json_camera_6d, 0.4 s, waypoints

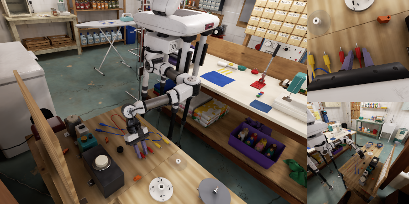R -54 252 843, 27 95 18, -76 32 -57, 28. Base. Camera 710, 9 -81 -58
{"arm": {"position": [-0.054, 0.252, 0.843], "rotation": [0.598, -0.013, -0.801, -0.756, 0.323, -0.569], "gripper": 0.028}, "base": [0.000, 0.000, 0.000]}

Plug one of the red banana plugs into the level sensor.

{"arm": {"position": [-0.054, 0.252, 0.842], "rotation": [0.599, -0.011, -0.801, -0.756, 0.322, -0.570], "gripper": 0.000}, "base": [0.000, 0.000, 0.000]}
